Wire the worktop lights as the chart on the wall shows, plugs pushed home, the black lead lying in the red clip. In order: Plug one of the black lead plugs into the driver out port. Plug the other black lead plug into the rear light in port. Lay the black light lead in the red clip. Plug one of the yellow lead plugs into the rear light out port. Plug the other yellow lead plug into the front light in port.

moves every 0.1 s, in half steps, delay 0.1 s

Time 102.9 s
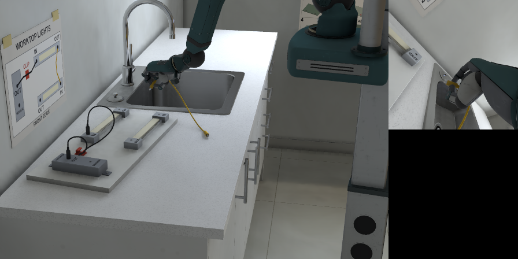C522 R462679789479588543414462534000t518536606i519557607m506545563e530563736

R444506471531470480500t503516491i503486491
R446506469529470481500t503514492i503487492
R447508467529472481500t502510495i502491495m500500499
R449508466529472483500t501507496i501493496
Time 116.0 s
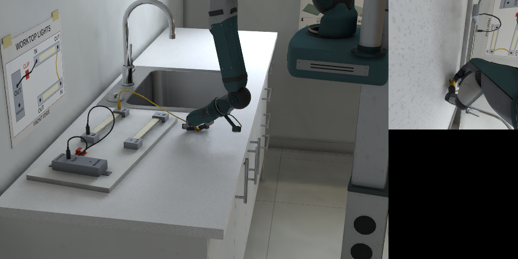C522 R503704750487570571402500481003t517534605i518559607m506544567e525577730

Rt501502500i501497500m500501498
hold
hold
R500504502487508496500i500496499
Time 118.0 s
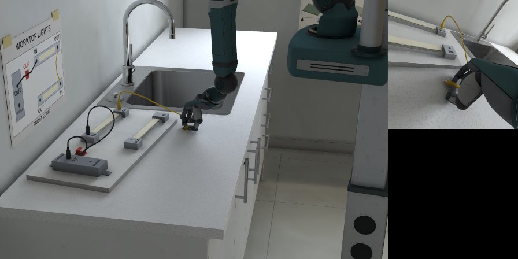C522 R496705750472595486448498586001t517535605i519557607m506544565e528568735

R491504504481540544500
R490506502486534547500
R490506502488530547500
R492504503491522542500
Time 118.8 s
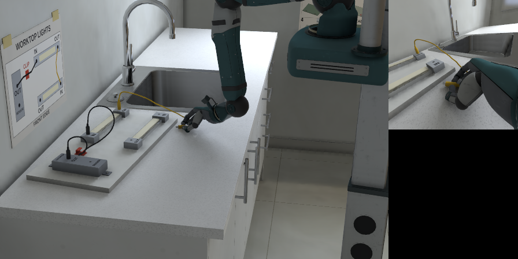C522 R491704751424564490485498599001t518535605i518557607m506544565e528586735

hold
hold
hold
Rt500504499i501495498
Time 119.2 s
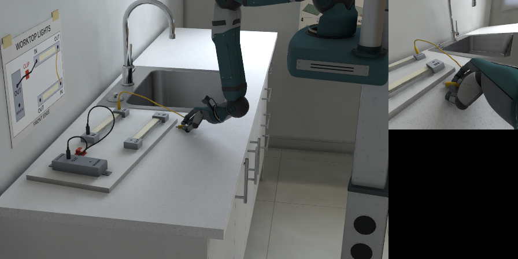C522 R491704751424564491486497599001t518535605i518557607m506544565e528586735

Rt501510496i502490495m500500501
Rt502516492i503485491
R498498500t502518490i503484490m500500499
R496476503504498497500i503483490
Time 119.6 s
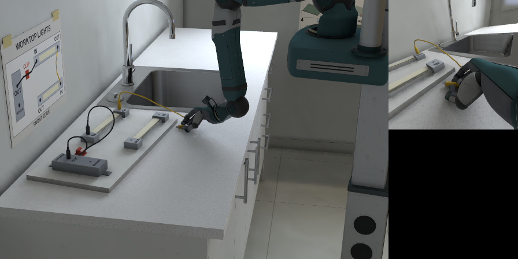C522 R491704751424564491486497599000t518535606i519557607m506544565e528586735

R494454503509494494500t502516491i503484490m500501498
R491458506523484484500t501512494i502488493m500501498
R485472507536474475500t500508496i501491495m500501498
R481478507542470472500m500500499
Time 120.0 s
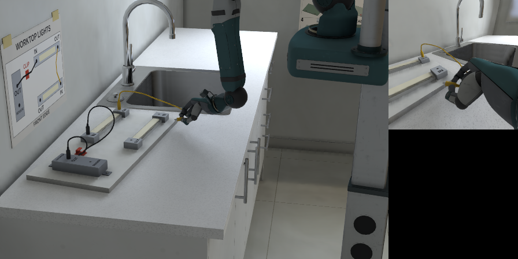C522 R490697752431572493476487596001t518535606i518557608m506545563e528578735

R479476508542470472500
R479474508542468472500t501508496
R481474507544468472500
R481476507544468472500
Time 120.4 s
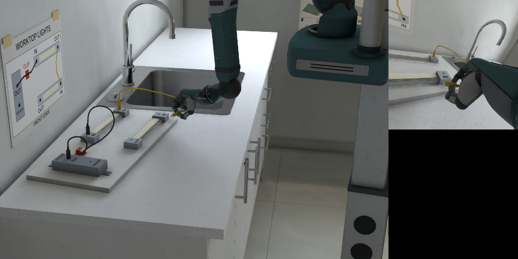C522 R486692755448585504450466580001t518535606i518557608m506545562e527571734

R479474508542468472500
R479474506542468472500
R480474504544468472500
R481474505544468474500
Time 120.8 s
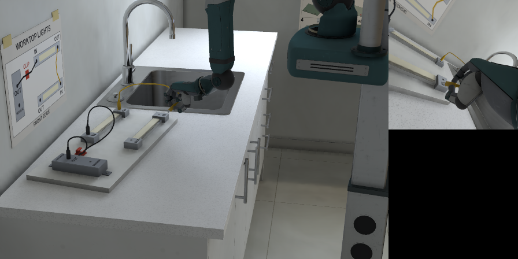C522 R482687757464591523426458552001t518535606i518557608m506545562e527564732

R481474505542470474500
R479476506542470474500
R478480504542470474500
R480484504542472476500
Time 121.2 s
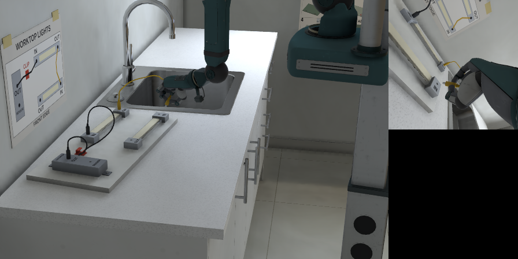C522 R478682759474585545410462520001t518535606i518557608m506545562e526559729

R481488505541472477500
R481492505539474479500t501509495i502491495
R481498505539474479500t501508496i502492496
R479508506537476479500t501510495i502490495
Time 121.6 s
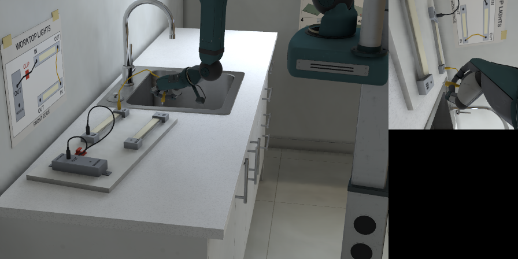C522 R474679761477573565403477491001t518535606i519557608m506545562e525557727

R479518506533478482500t500508496i501492496
R484532503524484488500
R490538502515490493500t501508496
R494526501506496497500
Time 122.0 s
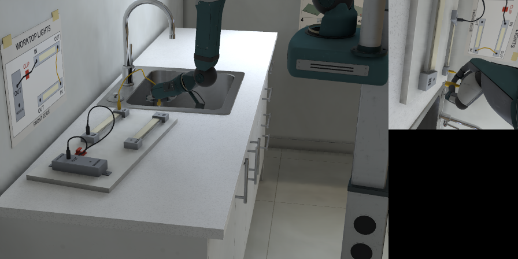C522 R470684763475560576404493474001t518535606i518557608m506545562e523563726

hold
hold
R502500498
hold
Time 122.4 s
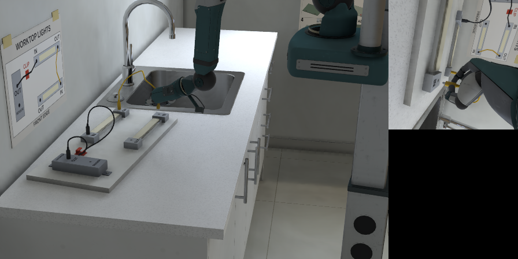C522 R470686763474559577404494473001t518535606i518557608m506545562e523566726

hold
R500500500489504496500
R500502500480508491500
R500508500482506493500t501509495i502491495
R500514500489504496500t501508496
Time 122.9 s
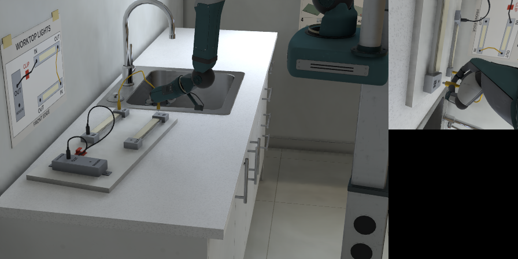C522 R470686763478565573403495476001t518535606i518557608m506545562e523564726

R500518500
R500516500
R500510498
Rt501510495i501490495
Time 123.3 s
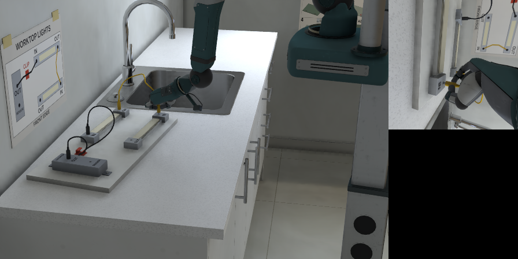C522 R470689763481569570403495478001t518535606i519557608m506545562e523565726

Rt502512493i502489493
Rt503514492i503487492
Rt503516491i503485491
Rt503517490i502484489
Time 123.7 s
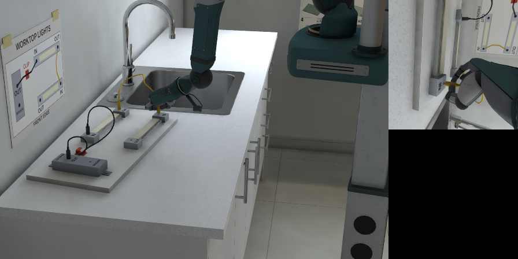C522 R470690762481569570403495478001t518535606i520557608m506545562e523565726

Rt503518489i504483489
hold
R500504502
R500510502
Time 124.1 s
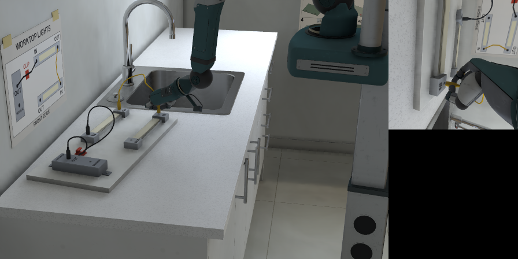C522 R470690762481569570403495478001t517535606i518557608m506545562e523566726

R502516502
R502520500
R502524500
R502526500500500498500
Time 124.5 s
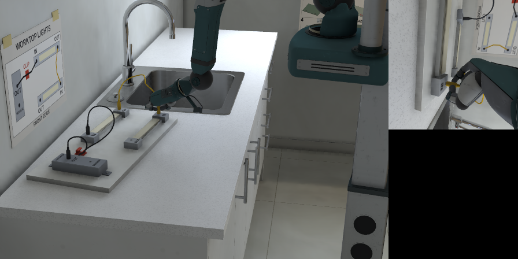C522 R470691762481569570403495478001t517536605i518557608m506545562e523567726

R500522502
R500528502
R500530502
hold
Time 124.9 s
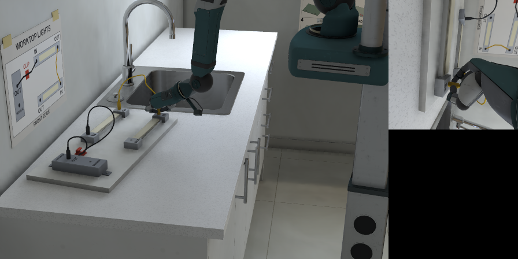C522 R470694762481569570403495478000t514536605i518557608m506545562e523570726

hold
hold
R500512500
R500504500
R500498500
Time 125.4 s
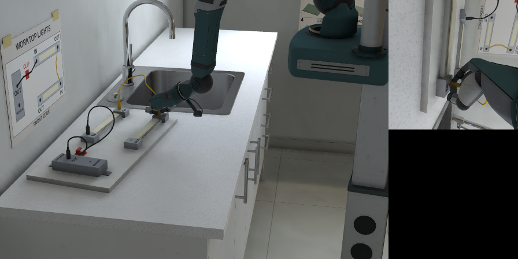C522 R470694762481569570403495478000t514536605i518557608m506545562e523570726

R500494502
hold
R500500500
R500502500
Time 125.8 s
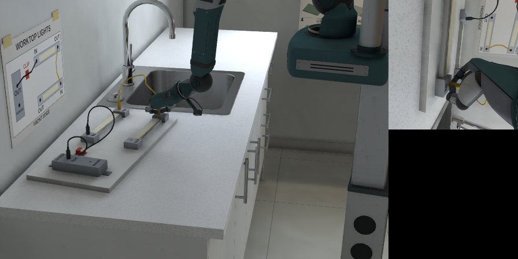C522 R470693762481569570403496478001t516535606i518556608m506545562e523569726

hold
Rt503516491i503485490
Rt503517490i503484489
Rt503514493i503487492
Rt501505498i501495498
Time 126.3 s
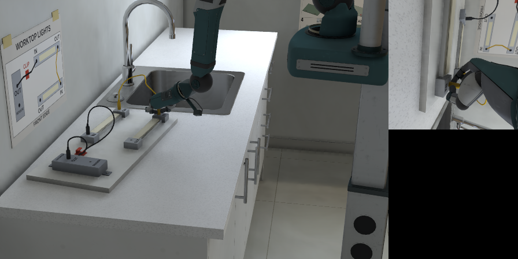C522 R470693762481569570403496478001t516535605i519557608m506545562e523569726

Rt500499500i500501500
Rt500496501i499503500
Rt500494501i499505499
Rt500487500i498514499m500499505
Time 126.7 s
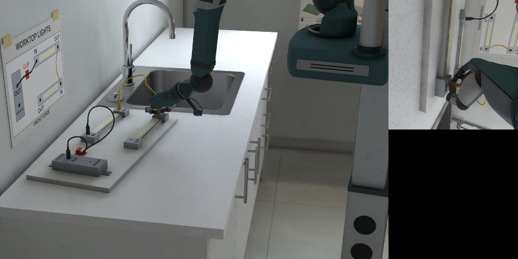C522 R470693762481569570403496478004t515533606i518559608m506545562e523569726

Rt501491500m500499506
Rt501495500i499507500m500500506
Rm500500505
Rm500501506
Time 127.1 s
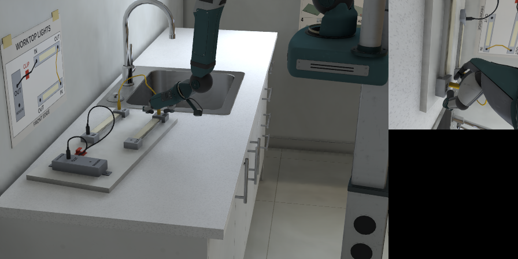C522 R470693762481569570403496478020t516523606i517571608m506544567e523569726

Rm500500505
Rm499500506
Rm499500506
Rm499500506
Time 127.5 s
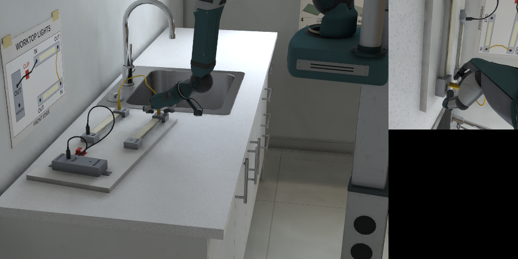C522 R470693762481569570403496478020t516523606i517571608m506544572e523569726

R498502502m500500506
hold
hold
R503486485500498500500t500496500i500505500m500500503
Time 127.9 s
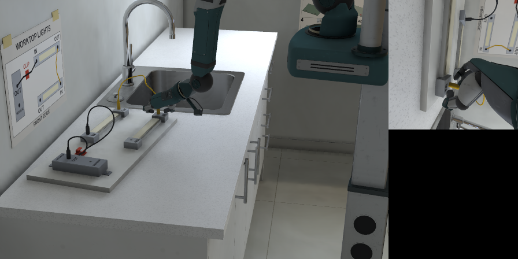C522 R470693762481569570403496478019t516523606i517571608m506543576e523569726

R510468466498496500500t498488508i498515511
R518450452492498499500t499483515i497525517m500500498
R529440446484502499500t499474516i499526513m500500496
R537432445473510497500t500476508
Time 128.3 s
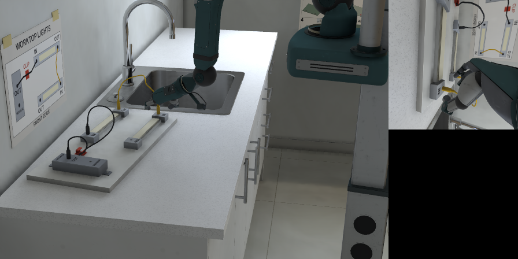C522 R473685754480572567403495477044t515509618i514593623m506543577e522561723

R543430446464516494500t501485502i502508500
R547430447462520494500t500494499m500500499
R549430445462522493500t499497499
R549430447462526493500i500501500
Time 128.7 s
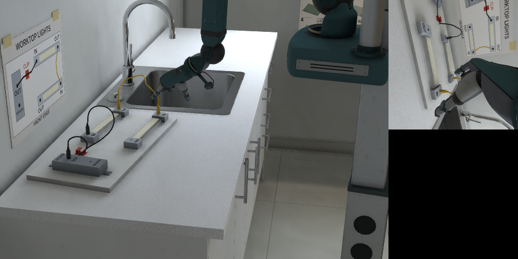C522 R483671741490587549401493490070t516489623i516604624m506543575e527540717

R552432450462528493500
R555436454462532494500
R555440458464532494500t501500500
R547452467473528495500
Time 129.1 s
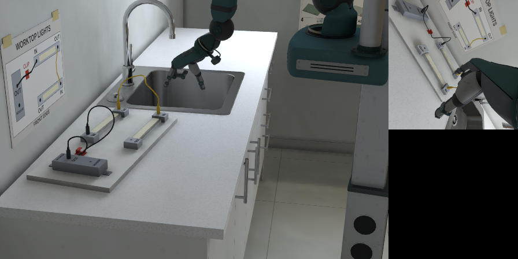C522 R495657730501597524401498513072t515487623i516605624m506543574e538521710

R536466475479522496500
R520482486487512496500
hold
hold
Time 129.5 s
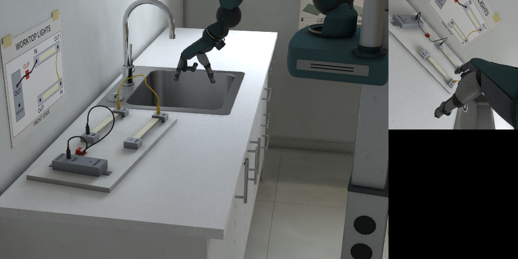C522 R502650724506599511403503526072t515488623i516605624m506543574e546512706

hold
R500500500500500500500
hold
hold
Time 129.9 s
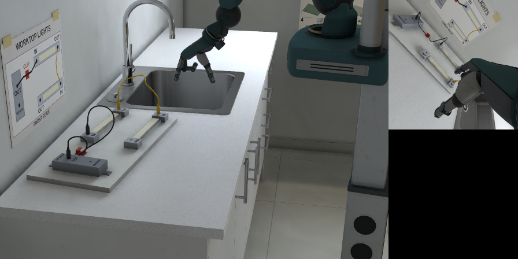C522 R501650725506599511403503526072t516488623i516605624m506543574e547511706

hold
hold
hold
hold
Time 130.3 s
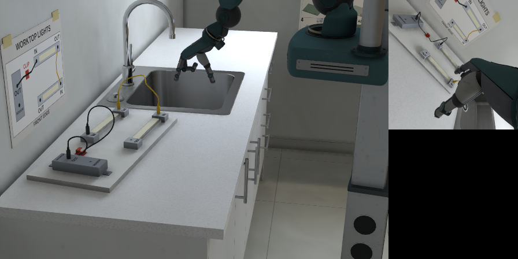C522 R501651725506599511403503526072t516488623i516605624m506543574e547512706

hold
hold
hold
hold
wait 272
done
